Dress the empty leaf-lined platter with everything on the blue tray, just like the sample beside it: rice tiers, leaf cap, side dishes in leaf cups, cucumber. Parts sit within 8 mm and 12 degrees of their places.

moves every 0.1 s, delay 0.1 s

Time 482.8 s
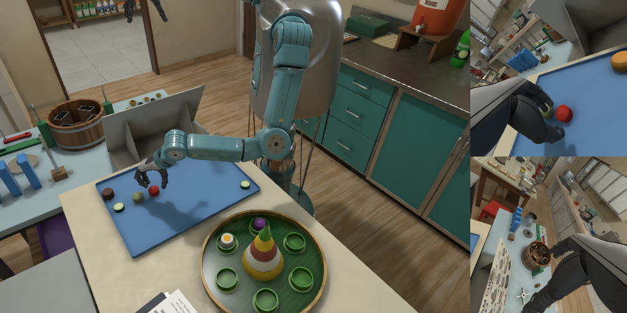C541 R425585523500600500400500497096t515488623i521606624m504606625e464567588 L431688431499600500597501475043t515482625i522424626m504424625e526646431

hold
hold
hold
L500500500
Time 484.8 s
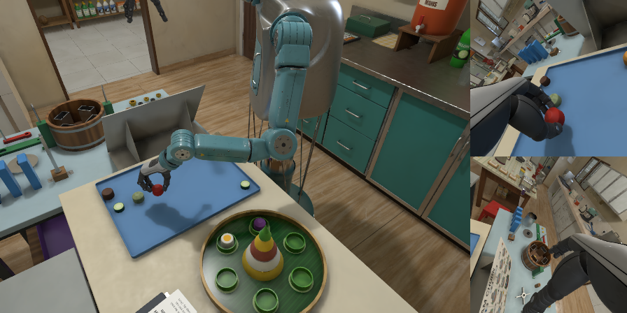C541 R425585522500600500400500497096t515488623i521606624m504606625e464567589 L438685422498600500600502493029t515475624i522431625m504431625e531646431

L530498462500480499500
L530500462500480499500
L529500463500480500500
L529500462500480500500
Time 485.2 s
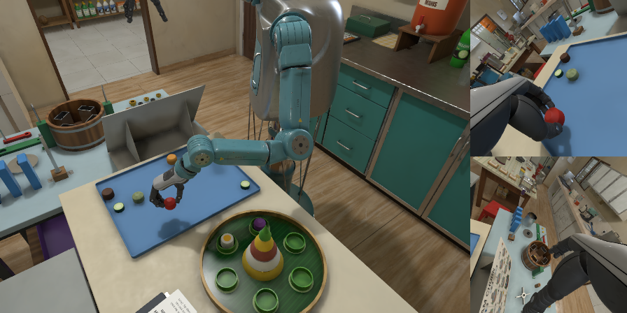C541 R425585522500600500400500497096t515488623i521606624m504606625e464567589 L450684406498600500598501522029t515475624i522431625m504431625e542646430

L530500462499480500500e516504506
L530500462499480499500
L529500463500480499500
L529500463500480500500
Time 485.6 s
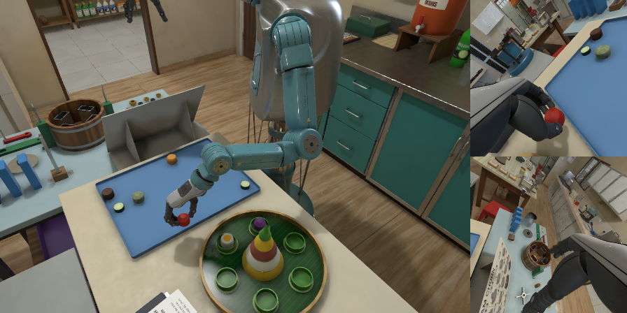C541 R425585523500600500400500497096t515488623i521606624m504606625e464567588 L463684391499600500587501549029t515475624i522431625m504431625e549648432

L530501462500481500500
L530501462499481500500t502489498i499506499
L529500462499480499500
L529500463500480499500
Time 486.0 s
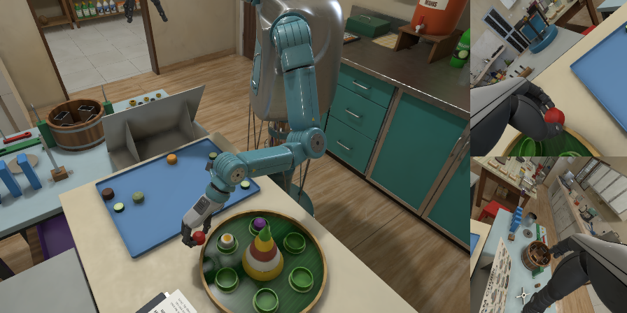C541 R425585522500600500400500497096t515488623i521606624m504606625e464567588 L475684375498600499570502571029t515475624i521431625m504431625e552647432

L529500463500480500500
L529501463499480500500
L528503464499481500500
L522508472499486499500
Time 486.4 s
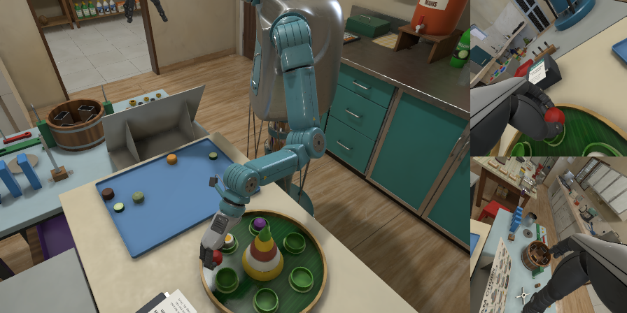C541 R425585522500600500400500497096t515488623i521606624m504606625e464567588 L487684360499600499547501588029t516474624i521431625m504431625e552647431

L515513481499490499500
L507510491
hold
L500500500500500500500
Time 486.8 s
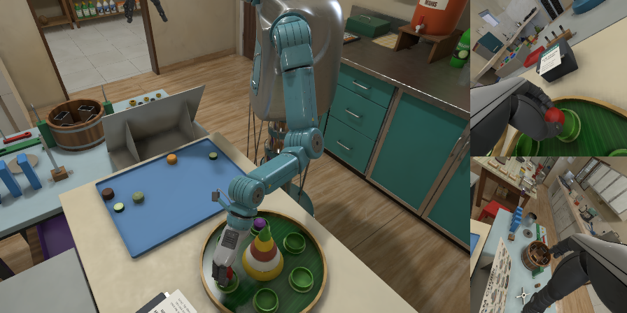C541 R425585522500600500400500497096t515488623i521606624m504606625e464567588 L493688353499600499536501593029t516474624i521431625m504431625e550646430

Lt500490498
hold
L500503501
L501508503
L501512504
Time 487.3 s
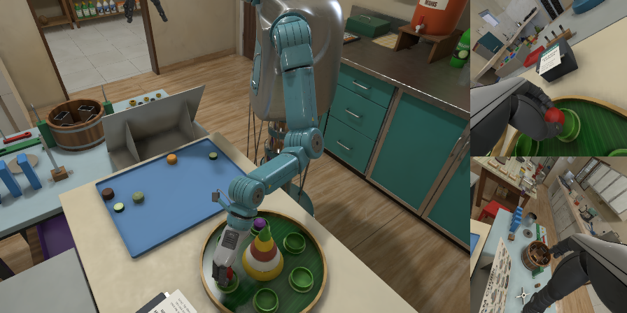C541 R425585522500600500400500497096t515488623i521606624m504606625e464567588 L493689353499600499536501593029t515475624i521431625m504431625e550647430

L500513503
L500510501t500495499i500504499m500502499
L500506500t501500500i500500501m500501500
Lt500501500i500499500m500499500
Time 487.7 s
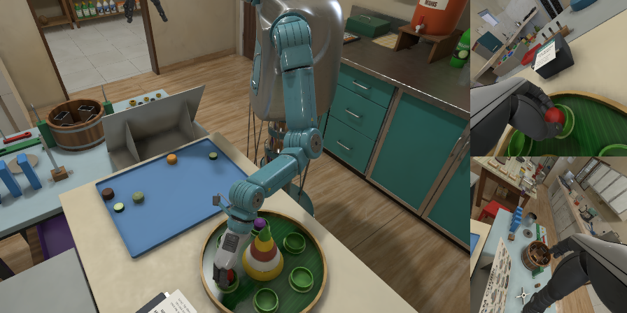C541 R425585522500600500400500497096t515488623i521606624m504606625e464567588 L493694354499600499536501593029t515475625i521431625m504431625e550648432

Lt500501500i500498500m500498500
Lt500502500i500498500m500497500
Lt500503500i500497500m500497500
Lt500506500i500496500m500496500
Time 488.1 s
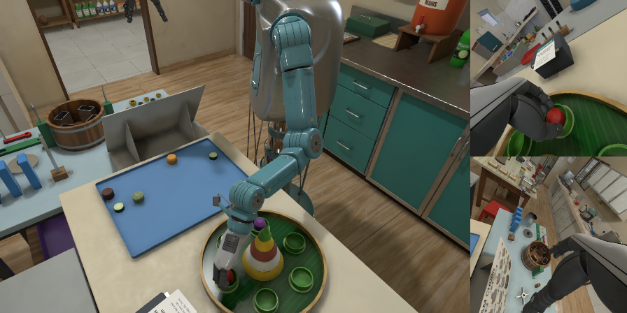C541 R425585522500600500400500497096t515488623i521606624m504606625e464567588 L493694354499600499536501593034t515477625i521428626m503428625e550648432

Lt500504500i500498500
hold
L500498501
L498491503500501500500m501500500
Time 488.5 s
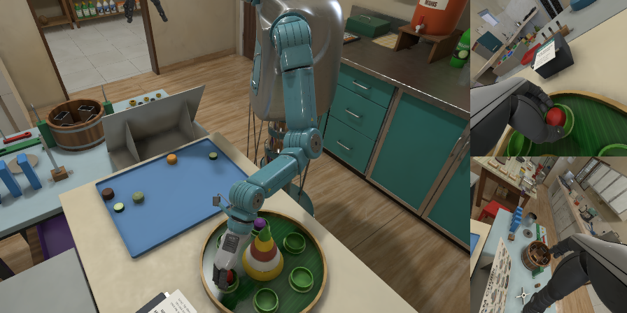C541 R425585522500600500400500497096t515488623i521606624m504606625e464567588 L493694354499600499536501593041t515481625i521426626m503425625e550648432

L494484508500503500500t500502500i500498500m501499500
L484485520500508500500m500498500
L474490532500513500500
L468495539500517500500m500499500
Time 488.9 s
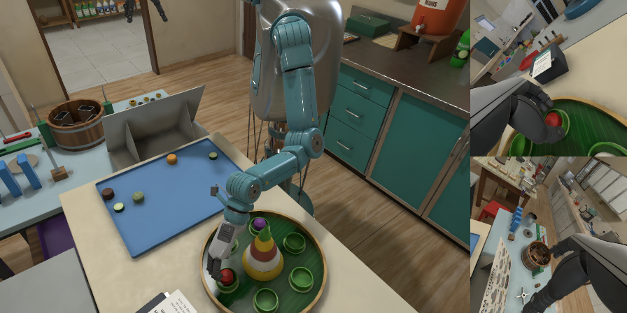C541 R425585522500600500400500497096t515488623i521606624m504606625e464567588 L489689360499600499543502590044t515483625i521424626m504424625e551648433

L467498542500518500500
L466501542501517500500
L465501541501517500500
L463500540500517500500
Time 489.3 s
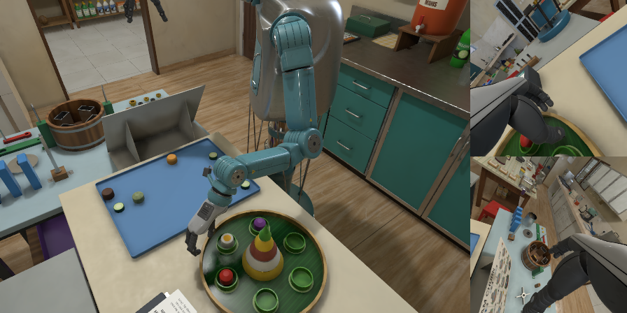C541 R425585522500600500400500497096t515488623i521606624m504606625e464567588 L475688377499600499564501577045t515483625i521424626m504423625e551650436

L463500539500518500500
L463500538501518501500
L462499537501518501500
L461500536500517500500
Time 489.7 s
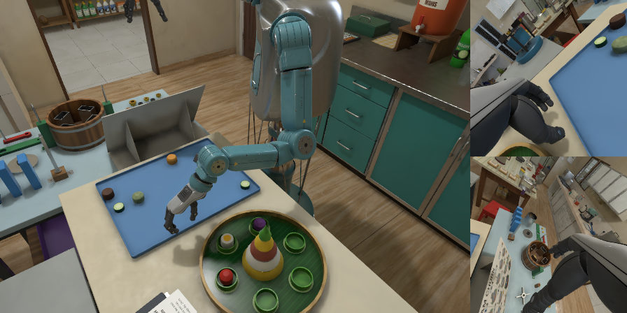C541 R425585522500600500400500497096t515488623i521606624m504606625e464567588 L459688393499600499581502558045t515483625i521424626m504423625e546651436

L460500535500517500500
L459500535501517500500
L458499534501517501500
L458500533500517501500
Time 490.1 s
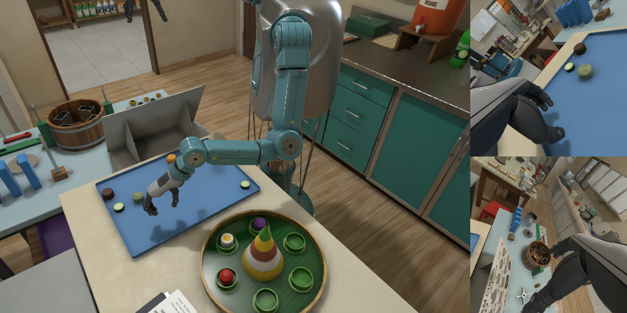C541 R425585522500600500400500497096t515488623i521606624m504606625e464567588 L442688408499600500593501536045t515483625i521424626m504423625e536650435

L457500532500517500500
L458500531500517500500
L460500529500516501500
L469503523501513501500
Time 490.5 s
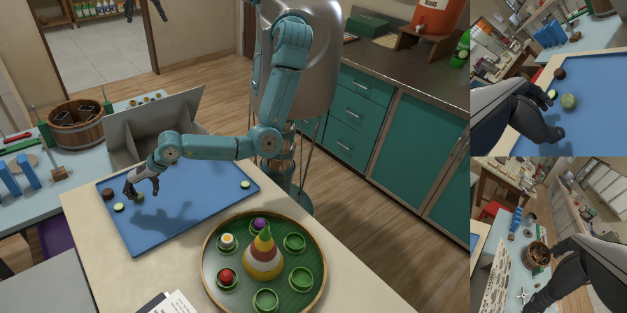C541 R425585522500600500400500497096t515488623i521606624m504606625e464567588 L424688420499600499599501513045t515483625i521424626m504423625e521648436

L479505515501509500500
L489505508
hold
hold
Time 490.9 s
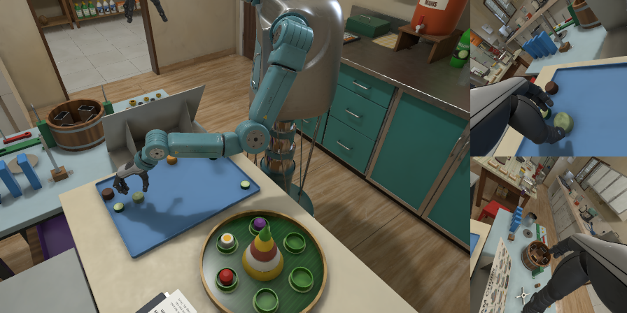C541 R425585522500600500400500497096t515488623i521606624m504606625e464567588 L417689426499600500600501502045t515483625i521424626m504423625e512645438

hold
hold
L500509500
L500518500t500496500i500504500m500503500
L501520500t500491500i500510500m500508500
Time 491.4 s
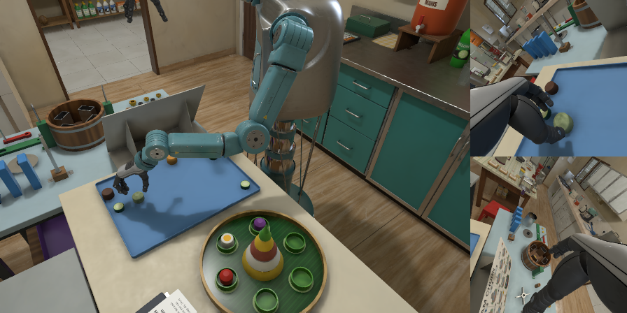C541 R425585522500600500400500497096t515488623i521606624m504606625e464567588 L417691426499600500600501502045t515483625i521424626m504423625e512646438

L500515500t500495500i500503500m500506500
L500508500t500494499i500504499m500502500
Lt501491498i500506498m500502499
Lt501490498i500508498
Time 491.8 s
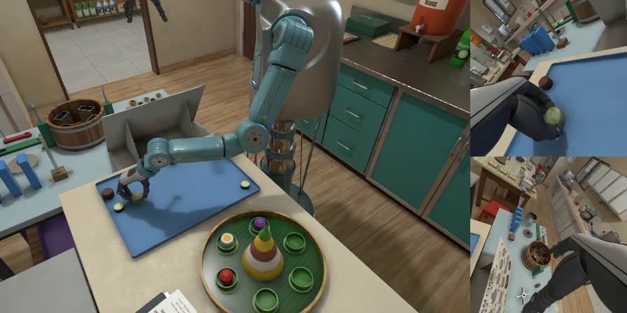C541 R425585522500600500400500497096t515488623i521606624m504606625e464567588 L417697426499600500600501502033t515477625i521429626m504429625e511646440

L500498500
L501490500t501491498m500503499
L503480497i499508498
L511472490500499500500
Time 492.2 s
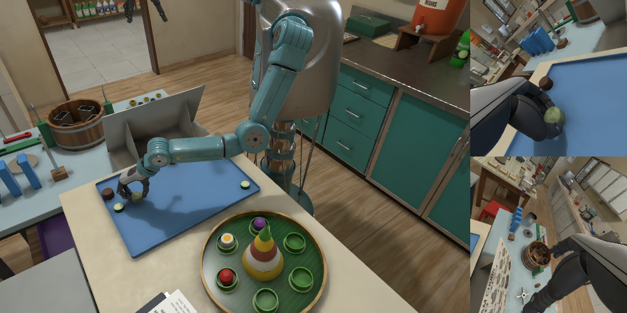C541 R425585522500600500400500497096t515488623i521606624m504606625e464567588 L417695426499600500600501502030t515475624i522430625m504430625e512646439

L522468481500497500500m500502500
L531471473500495500500
L536478468500494500500
L539485465500494500500
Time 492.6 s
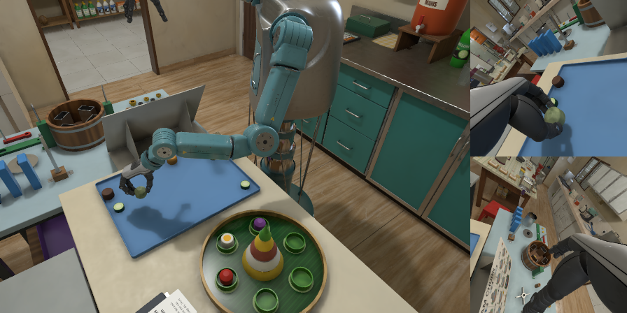C541 R425585522500600500400500497096t515488623i521606624m504606625e464567588 L425683419498600500600502506029t515475624i521431625m504431625e519645433

L541490464500494500500e535498487
L542495464500494500500
L541499464500493499500
L541500464500493499500
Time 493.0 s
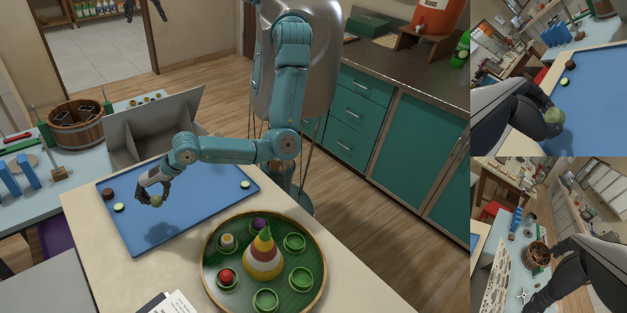C541 R425585522500600500400500497096t515488623i521606624m504606625e464567588 L442679405498600500599502515029t515475624i521431625m504431625e534644427

L541500464500493500500
L542501463500494500500
L541500463500494499500
L541500464500493499500
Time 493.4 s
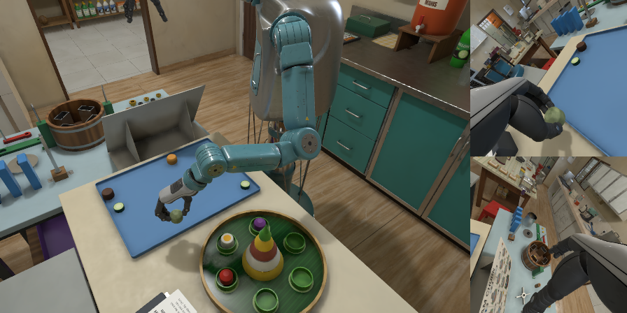C541 R425585522500600500400500497096t515488623i521606624m504606625e464567588 L459679390498600500597502524029t515475624i521431625m504431625e547642425

L541500464499493500500
L542501464499493500500
L542501464500494499500
L541500464500494499500
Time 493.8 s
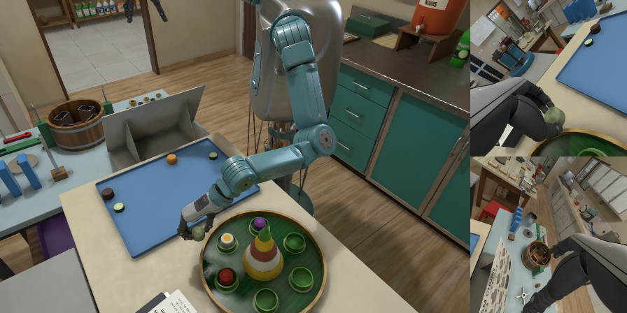C541 R425585522500600500400500497096t515488623i521606624m504606625e464567588 L476679375498600499594502534029t515475624i521431625m504431625e557640424

L541500463500493500500
L541500463500493500500
L541500464500493500500
L541501464500494499500
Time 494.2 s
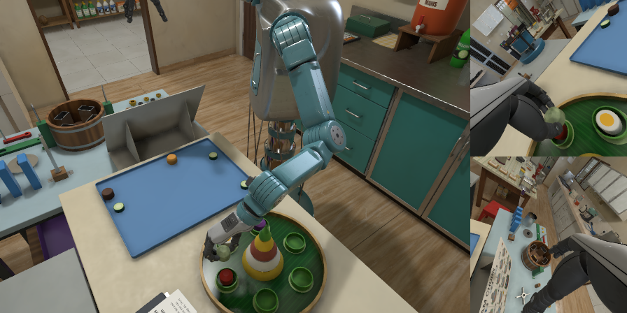C541 R425585522500600500400500497096t515488623i521606624m504606625e464567588 L494679360498600500591502542029t515475624i521431625m504431625e562636423

L541504464499494499500
L539510466499494500500
L536517470500494500500
L525520478500495499500
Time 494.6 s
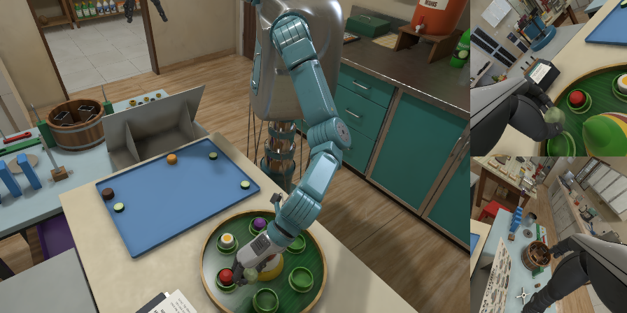C541 R425585522500600500400500497096t515488623i521606624m504606625e464567588 L511681345498600500587502550029t515475624i521431625m504431625e563632419

L515519487
L506512494
L502505498
hold
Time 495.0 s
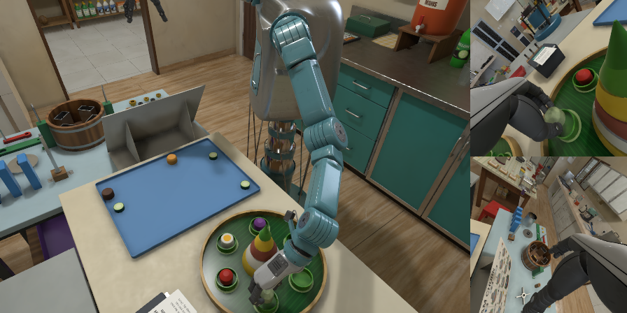C541 R425585522500600500400500497096t515488623i521606624m504606625e464567588 L518688339499600500584501554029t515475624i521431625m504431625e560631417

hold
L501506501
L502512502
L502514501
L501511500t500493499i500505499m500502499
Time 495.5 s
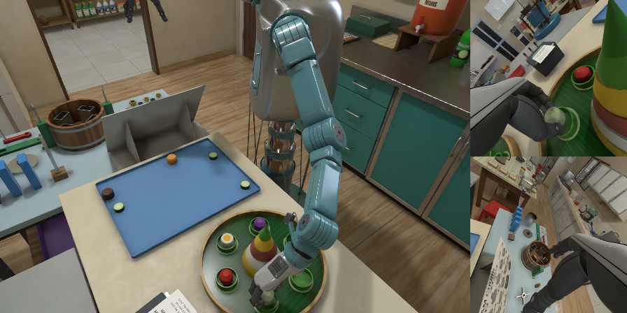C541 R425585522500600500400500497096t515488623i521606624m504606625e464567588 L519691339499600499584501554029t515475624i521431625m504431625e559631417

L500507500t500498500i500502500m500501500
Lt500501500i500499500m500499500
L500501500t500501500i500499500m500498500
Lt500502500i500498500m500498500
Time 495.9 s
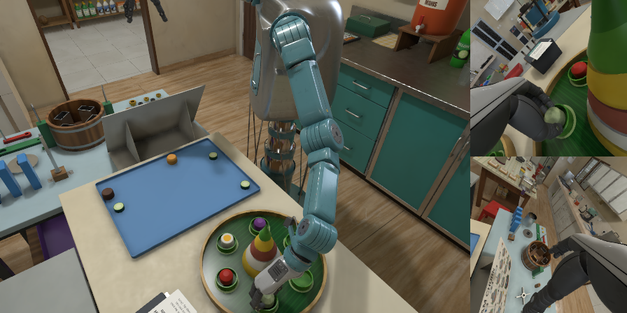C541 R425585522500600500400500497096t515488623i521606624m504606625e464567588 L519694339499600499584501554031t515476624i521430625m504430625e558632417

Lt500502500i500498500m500497500
Lt500504500i500496500m500496500
Lt500504500
Lt500504500i500498500
